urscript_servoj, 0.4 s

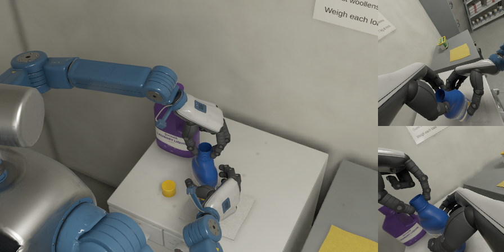R joints -15 44 -14 136 -4 -40 118, 602 -213 1008, 56 72 -41, 79 -61 0, 93, tips 21 8 177, 30 125 178, 6 121 178, -18 122 173, -39 121 155. L joints 77 16 -78 105 65 -67 26, 620 -198 1107, 0 0 -100, -45 89 0, 34, tips 21 -37 176, 34 -91 178, 8 -93 178, -15 -61 80, -31 -60 72. Torso joints 472. Camera -391 -708 2354, 61 34 -71, 47 -88 -2
servoj([-0.2678, 0.7731, -0.2457, 2.3702, -0.0734, -0.7043, 2.0524]) # right
rq_move(80) # right
set_thumb([0.021, 0.008, 0.177]) # right
set_index([0.030, 0.125, 0.178]) # right
set_middle([0.006, 0.121, 0.178]) # right
set_ring([-0.018, 0.122, 0.173]) # right
set_little([-0.039, 0.121, 0.155]) # right
servoj([1.3509, 0.2774, -1.3631, 1.8349, 1.1297, -1.1685, 0.4454]) # left
rq_move(192) # left
set_thumb([0.021, -0.037, 0.176]) # left
set_index([0.034, -0.091, 0.178]) # left
set_middle([0.008, -0.093, 0.178]) # left
set_ring([-0.015, -0.061, 0.080]) # left
set_little([-0.031, -0.060, 0.072]) # left
set_torso([0.472])

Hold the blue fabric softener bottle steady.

servoj([-0.2209, 0.7322, -0.2903, 2.3426, -0.0866, -0.7222, 2.0299]) # right
rq_move(105) # right
set_thumb([0.021, 0.015, 0.177]) # right
set_index([0.030, 0.118, 0.178]) # right
set_middle([0.006, 0.112, 0.178]) # right
set_ring([-0.018, 0.113, 0.173]) # right
set_little([-0.039, 0.114, 0.155]) # right
rq_move(219) # left
set_thumb([0.024, -0.068, 0.167]) # left
set_index([0.031, -0.076, 0.173]) # left
set_middle([0.008, -0.077, 0.172]) # left
set_ring([-0.014, -0.060, 0.079]) # left
